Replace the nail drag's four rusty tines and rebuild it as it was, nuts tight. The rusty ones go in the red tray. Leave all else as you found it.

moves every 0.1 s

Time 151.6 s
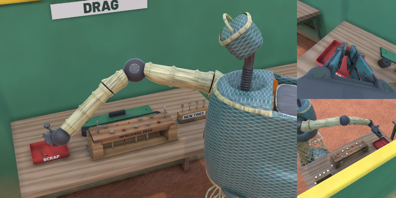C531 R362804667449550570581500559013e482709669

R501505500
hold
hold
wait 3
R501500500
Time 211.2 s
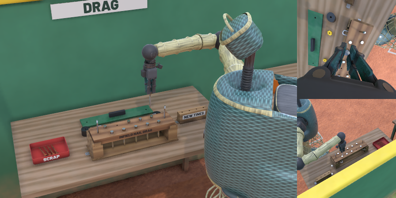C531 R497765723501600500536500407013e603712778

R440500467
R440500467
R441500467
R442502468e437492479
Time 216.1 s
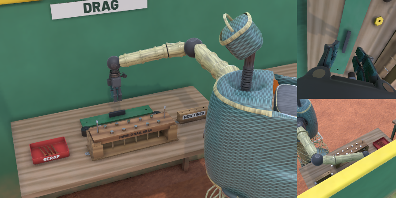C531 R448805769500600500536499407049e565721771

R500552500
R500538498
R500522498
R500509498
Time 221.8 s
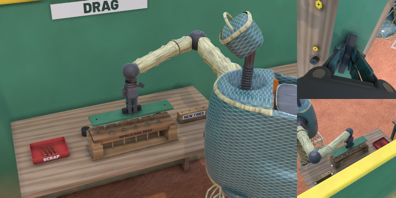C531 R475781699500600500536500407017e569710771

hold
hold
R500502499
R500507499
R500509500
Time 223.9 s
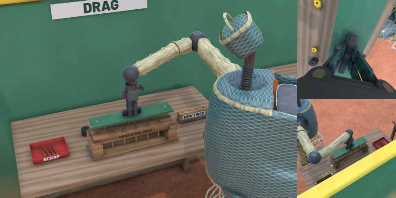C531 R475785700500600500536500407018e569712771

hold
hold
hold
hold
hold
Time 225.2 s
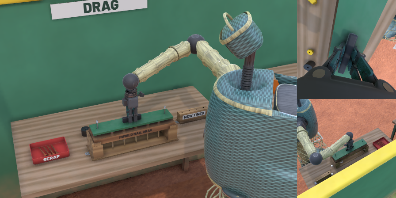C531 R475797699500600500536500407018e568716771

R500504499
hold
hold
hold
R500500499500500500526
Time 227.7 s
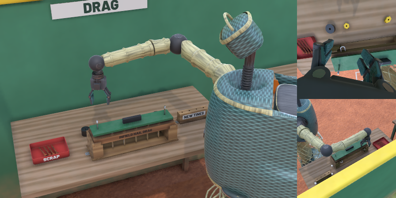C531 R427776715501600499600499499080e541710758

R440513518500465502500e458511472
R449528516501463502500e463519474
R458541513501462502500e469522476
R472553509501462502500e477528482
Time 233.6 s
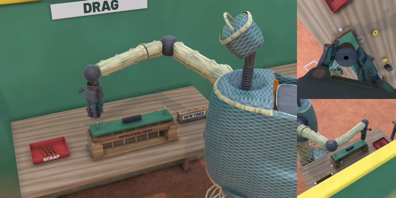C531 R427776682500600500546500589051e527709748

R503520495e499513501
R500516500
R501510499
R501504498
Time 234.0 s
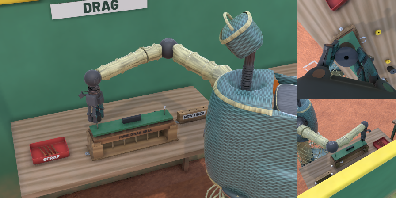C531 R427781682500600500546500589051e526713748

hold
R500503500
hold
R500497499
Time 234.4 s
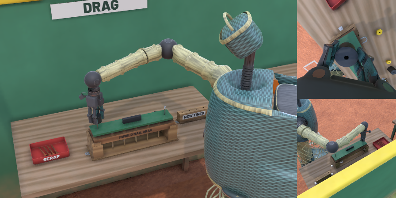C531 R427783681500600499546500589051e526713748

R500500499
R500505499
R500508499
R500507499
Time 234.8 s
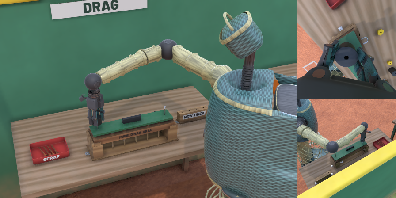C531 R428787681500600500546500589051e526714748

hold
hold
hold
R499507499e499508500
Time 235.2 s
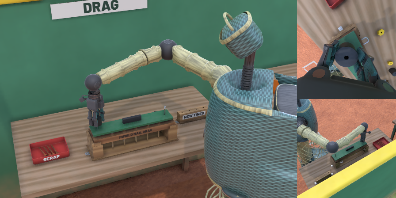C531 R428788681500600500546500589051e526715748

R499517499
R499520500
R499517500500500500524
R500508499
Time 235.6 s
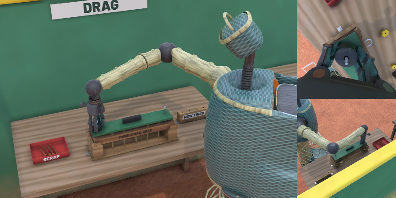C531 R427796681500600499546500589063e525719748

hold
hold
hold
hold
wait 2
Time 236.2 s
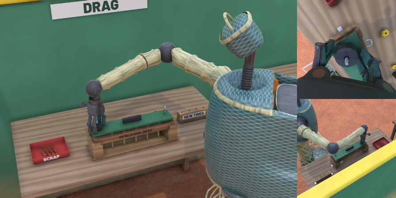C531 R427796681500600500546500589076e525719748

R500486500e500496500
R500470502501499500500e502489501
R500457510e507481504
R500455522500499500474e511480507
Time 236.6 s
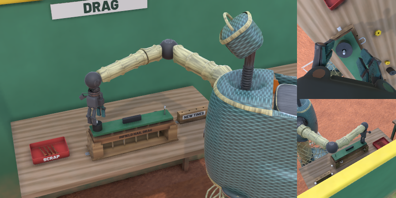C531 R427782685500600500545500589076e527714748

R498468540500498500500e518489513
R498487555e520497515
R498499562500499500500e521503516
R498504561500499500500e521504515
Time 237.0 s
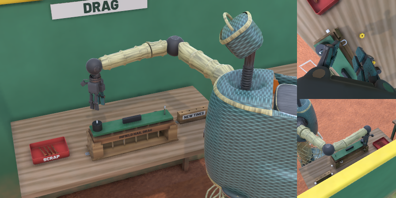C531 R427777709500600500543500590050e536712755

R499514557500499500500e516509512
R499525552500498500500e513514510
R499540540e509518507
R499552527501499500500e503521503
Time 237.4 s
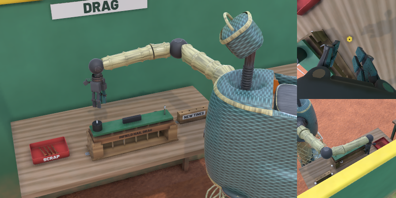C531 R427790730500600499541501591050e542717759

R500559513501499500500e498525500
R500560503501499501500e496525498
R500559498501498501500e496526497
R500553498e495525496
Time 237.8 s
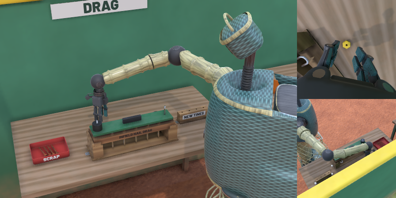C531 R427816732500600500539500592050e540728759

R500537498e495515496
R500519498e498507498
R500509498
R501505499
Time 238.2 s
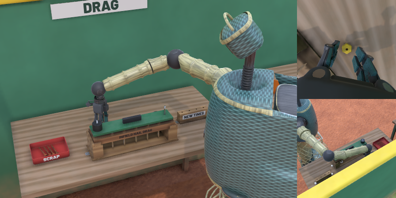C531 R427825732500600500539500592050e539733757

R500501500
hold
R500500499
hold
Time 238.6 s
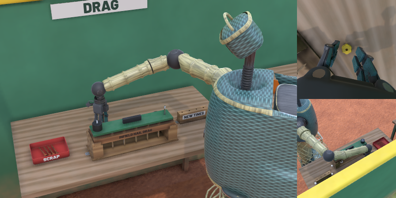C531 R427825732500600500539500592050e539734757

hold
hold
R501508500
R502516500
R501519500
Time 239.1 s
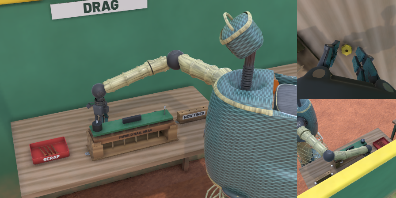C531 R427829732500600500539500592050e538735757

R500515500
R500509499
R500504499
Re501505500
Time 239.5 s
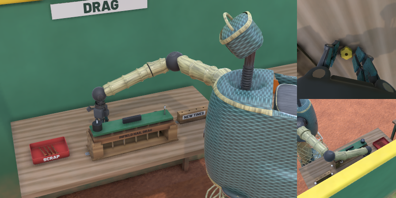C531 R427834732500600500539500592050e537737756

hold
R501500500
R500499499500500500460
R500499499500500500460
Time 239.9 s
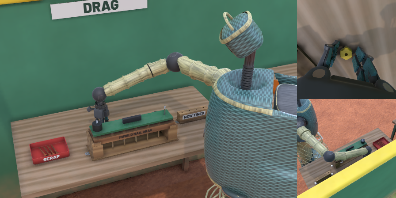C531 R427834732500600500539500592047e538738756

R500499499500500500460
R500500500500500500467
hold
hold
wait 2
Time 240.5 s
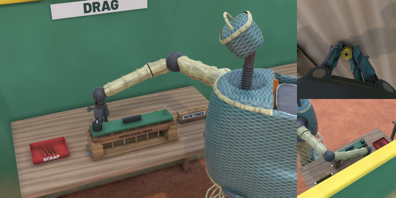C531 R427834732500600500539500592032e538738756

R500492499500499500500
R500482499500497500500
R500466500500494500500
R501453499500492500500e507481506
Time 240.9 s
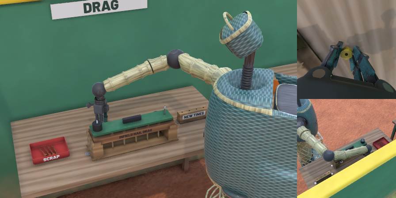C531 R427823732500600500533500595032e539733757

R500443500500491500500e507479506
R500440500500491499500e506476505
R500438499500490499500e505474503
R500438496500490500500e504474502
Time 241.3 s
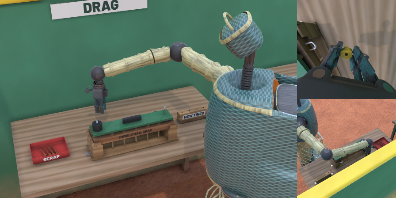C531 R427797732500600500519500598032e542723760

R500440488500489500500e502476500
R500445479500488499500e496477496
R500456464500487499500e492480493
R501468451500487500500e488485491
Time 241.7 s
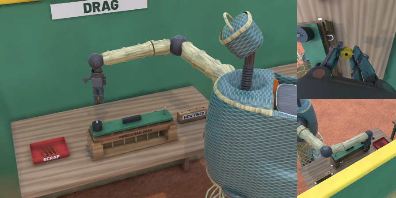C531 R427775720500600500500500600032e541713759

R501482443500488500500e483491488
R501492440499489499500e481493486
R502499439499490499500e478497484
R501501441500491500500e479498484
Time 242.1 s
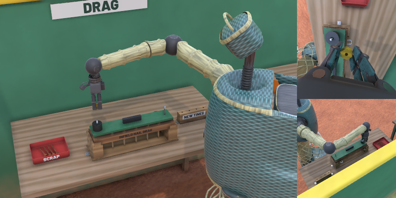C531 R428772694500600500483500599032e533709753

R502507452500492500500e480502485
R501513466499494500500e485506489
R500518484e494508496
R500519496e497510499
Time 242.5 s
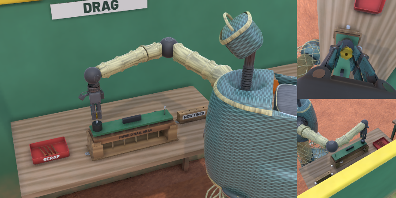C531 R428778681500600500477500597032e527711748

R501516500
R501513500
R500511499
R500509500
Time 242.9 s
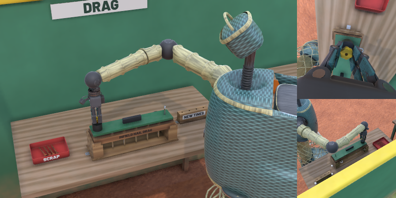C531 R428784681500600500477500597032e527714748

hold
hold
hold
hold
R500500500500521500500e500501500
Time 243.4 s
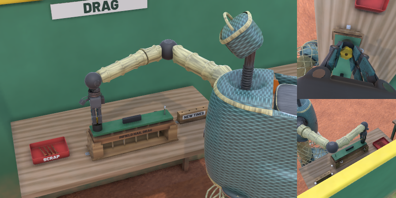C531 R428785681500600500481500598032e526714748

R500500500500542500500
R500500500500549500500e500499500
R500500500501549499500
R500500500500549499500e499498499
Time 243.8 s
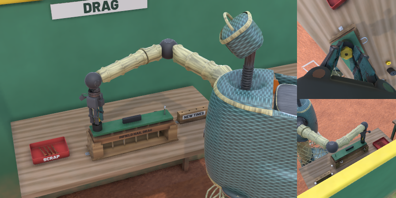C531 R428785681500600500552500585032e526713748

R500500499501549500500e499499499
R500500500501550499500
R500500500500550499500e498496498
R500500499501549499500e499499499
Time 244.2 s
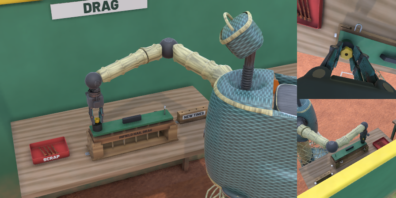C531 R428785682499600500597501526032e527712748

R500500499501549499500
R500500499501550499500e497496497
R500500499501549499500
R500500499500549499500e498497498
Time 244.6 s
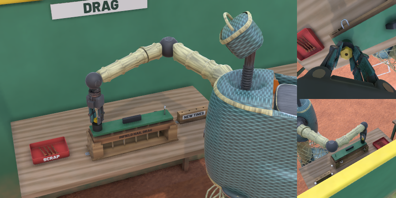C531 R428785682499600500588501453032e527710748

R500500499500550499500
R500500499500550498500e497497497
R500500499500549498500
R499500499499549499500e499498499
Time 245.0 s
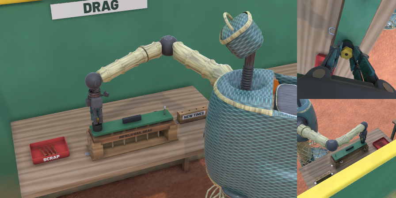C531 R428785681499600501531501405032e526708747

R499500499499550499500e499499499
R499500500499549499500e498498498
R499500500499549499500e501497500
R499500500500549500500e499498499
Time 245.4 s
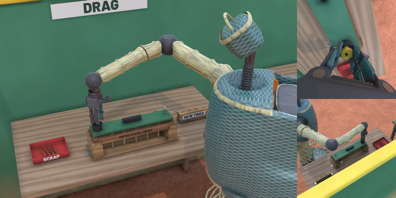C531 R428785681500600501457500410032e526707747

R499500500500550500500
R499500500500550500500e500495499
R500500500500549500500
R500500500500549500500e500495499
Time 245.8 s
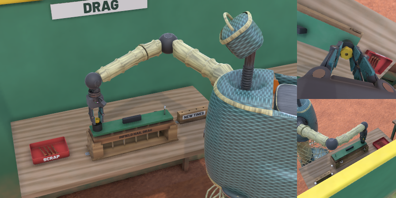C531 R428785681500600500407500464032e526704746

R500500500500549500500
R500500500500550500500e500496499
R500500500500550499500
R500500500500530499512e500497499
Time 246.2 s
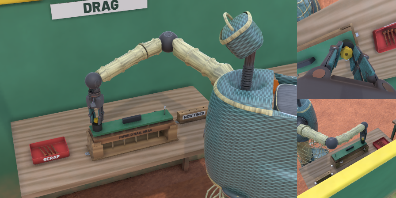C531 R428785681500600500406500534032e526702745

R500500500500491500500
R500500500500461500500e501505502
R500499500500451500500e500508502
R500499499500451500500
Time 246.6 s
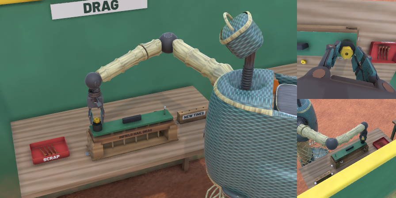C531 R428785682500600500402500480044e526704746

R500500499500451500500e500505501
R500500499500450500500e499508501
R500500500500450500500
R500499500500451500500e500505501
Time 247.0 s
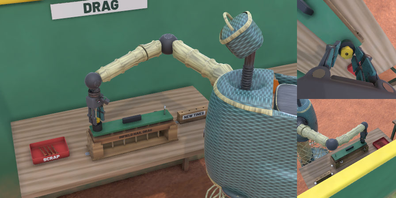C531 R428785682500600500443500418044e526705746

R500499499499451500500
R500500499499450500500e501507502
R500500500500450501500
R500501500500451501500e500505501
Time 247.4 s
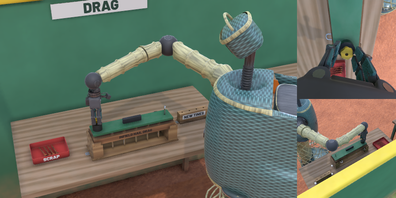C531 R428785682500600500515500401044e526708747

R500499499500451500500e500506501
R500500499500451500500
R500500500500451500500e501503501
R500500500500451500500e500507501
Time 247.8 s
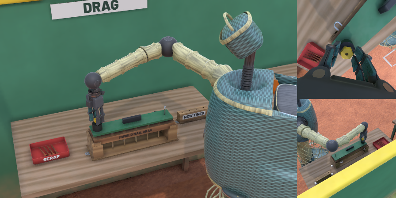C531 R428785682500600500579500438044e526710747

R501500499500451500500
R500499499499451501500e502503502
R500499499499451501500e500505501
R500500500500451500500e499505500
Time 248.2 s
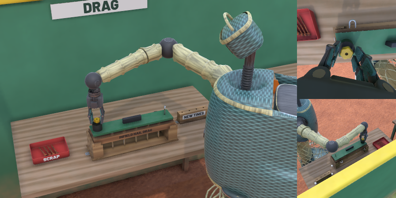C531 R428785681500600500600500509044e526712748

R500500500500450500500
R500500500500450500500e501503501
R500499500500451501500
R500500500500451501500e502505502
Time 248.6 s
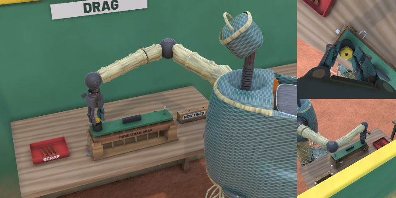C531 R428785682500600500566500575044e526713748

R500500499500451500500
R501500499500451500500e499505500
R500499499499451500500
R501500500499453500460e501502501
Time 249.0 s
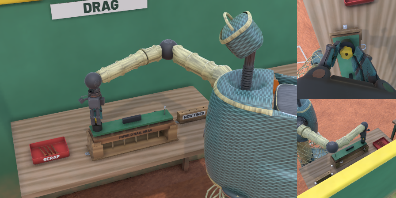C531 R428785681500600500497500600044e526714748

R500499500500484500460
R500500499500524500460e500500500
R499499499501545500467e500500500
R500499500501550500500
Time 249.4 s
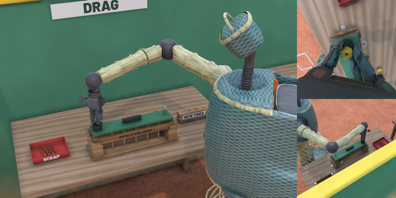C531 R428785681500600500532500595031e526714748

R500499500500550500500e499497499
R500499500501550500500
R500499500501550500500e499498499
R500499500501549499500
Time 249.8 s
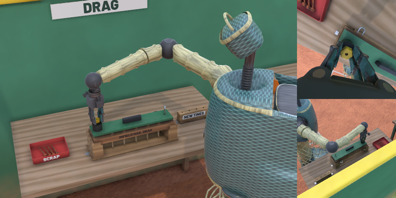C531 R428785681500600500588501547031e527713748

R500499500501549499500e498497498
R500499500501550499500
R500499500501550499500e498497498
R500499500501549499500
